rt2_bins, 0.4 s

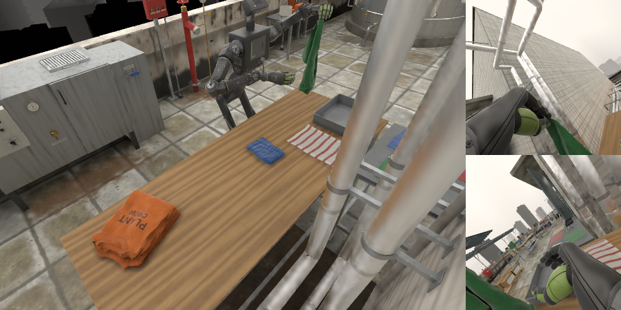R 487 -127 351, 24 96 -16, 97 -22 12, 49, tips 15 15 124, 21 79 126, 4 79 126, -13 79 122, -28 81 110. L 486 144 620, 42 -78 -46, -22 41 -89, 0, tips 14 -39 125, 22 -50 126, 4 -53 126, -12 -47 122, -28 -49 109. Base. Camera 1356 -1458 1113, -54 49 -68, 70 71 -4

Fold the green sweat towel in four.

0 126 128 130 128 128 111 124 128 128 128 128 128 128 128 128 128 128 128 128 128 128 128 134 129 128 128 129 157 255 128 128 128 128 128 128 128 128 128 128 128 128 128 128 128 128 128 128
